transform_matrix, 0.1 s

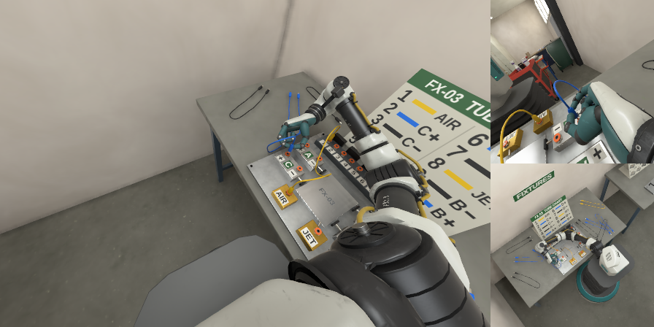R 356 -345 77, -71 54 -45, 61 79 0, 2, tips 18 35 107, 19 57 108, 6 45 62, -10 43 56, -22 42 51. Base. Head -27 48. Camera 142 -41 487, 46 -30 -84, -45 -89 7
matrix: -0.353 0.607 -0.712 0.356 0.271 0.795 0.543 -0.345 0.895 -0.001 -0.445 0.077; gripper: 0.002; thumb: 0.018 0.035 0.107; index: 0.019 0.057 0.108; middle: 0.006 0.045 0.062; ring: -0.010 0.043 0.056; little: -0.022 0.042 0.051
base: 0.000 0.000 0.000
head: -0.469 0.838

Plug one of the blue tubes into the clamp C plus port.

matrix: -0.354 0.606 -0.712 0.356 0.271 0.795 0.542 -0.345 0.895 -0.001 -0.446 0.078; gripper: 0.000; thumb: 0.019 0.042 0.103; index: 0.020 0.049 0.104; ring: -0.011 0.043 0.055; little: -0.021 0.042 0.052
base: 0.000 0.000 0.001
